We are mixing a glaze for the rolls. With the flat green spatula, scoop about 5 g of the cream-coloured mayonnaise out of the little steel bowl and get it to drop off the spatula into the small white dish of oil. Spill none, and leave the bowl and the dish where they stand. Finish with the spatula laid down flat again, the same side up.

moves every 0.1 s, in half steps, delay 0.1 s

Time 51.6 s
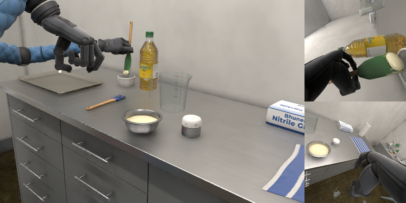C518 R460541422500600500600500494019t517522608i526571609m506544575r487540566e419527355 L474557614570528565430542558003t517468607i525443609m506455563r486457556e348564589

L494494476525502495500
L495496481519502495500
L495496488511500496500
L497496495504500498500
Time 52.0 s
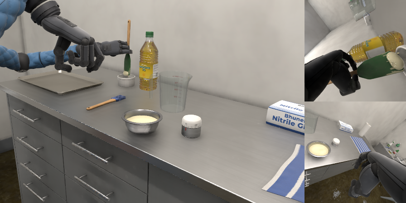C518 R460541422500600500600500494019t517522608i526571609m506544575r487540566e419527355 L474557609572512568432533566003t518468607i525443609m506455563r486457556e347570587

hold
hold
hold
hold
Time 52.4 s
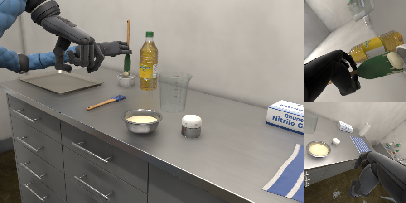C518 R460541422500600500600500494019t517522608i526571609m506544575r487540566e419527355 L473557609572510568433532567003t518468607i525443609m506455563r486457556e347571586

L495496496
L497494495
hold
hold
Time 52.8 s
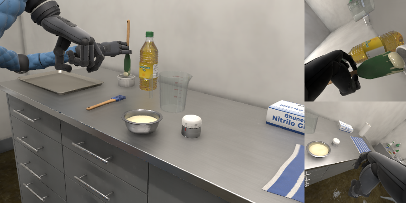C518 R460541422500600500600500494019t517522608i526571609m506544575r487540566e419527355 L473556608572510568433532567003t518468607i525443609m506455563r486457556e347571586

hold
hold
hold
hold
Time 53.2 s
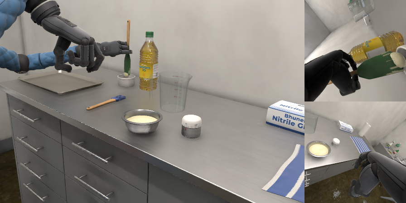C518 R460541422500600500600500494019t517522608i526571609m506544575r487540566e419527355 L473556608572510568433532567003t518468607i525443609m506455563r486457556e347571586

Lt502492498i499508495
hold
L497496500
L499496510
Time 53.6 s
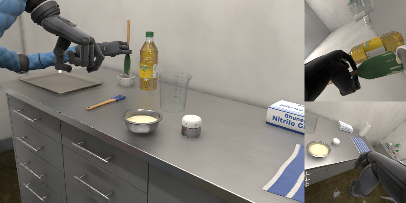C518 R460541422500600500600500494019t517522608i526571609m506544575r487540566e419527355 L473556608572510568433532567003t517468607i525443608m506455563r486457556e347571586

L499496517
L499496517
L498470512
L500408503
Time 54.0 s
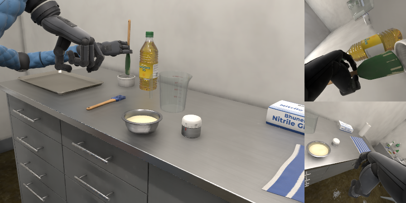C518 R460541422500600500600500494019t517522608i526571609m506544575r487540566e419527355 L474557612572510568433532567003t517469608i525443608m506455563r486457556e347569587

L497406497
L494512498t503491496
L495570496
L498486499
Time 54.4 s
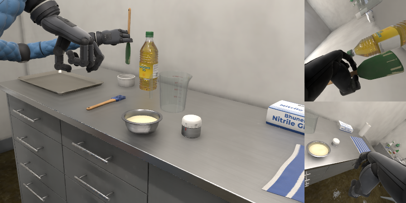C518 R460540422500600500600500494019t517522608i526571609m506544575r487540566e419527355 L474547612572510568433532567003t517469608i525443608m506455563r486457556e347561590

L497426497
L494510495
L495570496
L500488500
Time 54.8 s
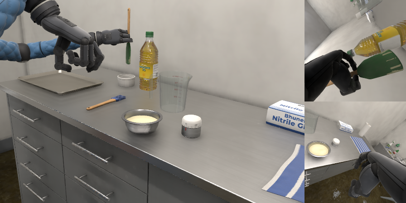C518 R460540422500600500600500494019t517522608i526571609m506544575r487540566e419527355 L474546612572510568433532567003t518469608i525443607m506455563r486457556e347561590

L498428499t502491495i500506497
L494512495
L494596495
L497576500
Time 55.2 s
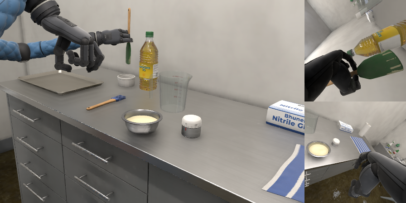C518 R460540422500600500600500494019t517522608i526571609m506544575r487540566e419527355 L474546612573510568433532567003t518469608i525443608m506455563r486457556e347561590

hold
L495496496
hold
L494492492500498503500
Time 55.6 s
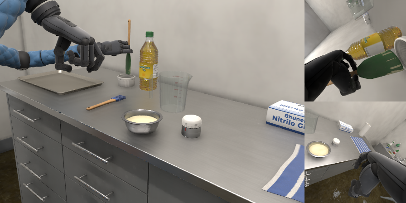C518 R460540422500600500600500494019t517522608i526571609m506544575r487540566e419527355 L474556613572510568433532567003t518469607i525443608m506455563r486457556e347568588

L484478482499498507500
L472468471497496513500
L464470462492496519500e477460515
L459480455486496523500e477454515
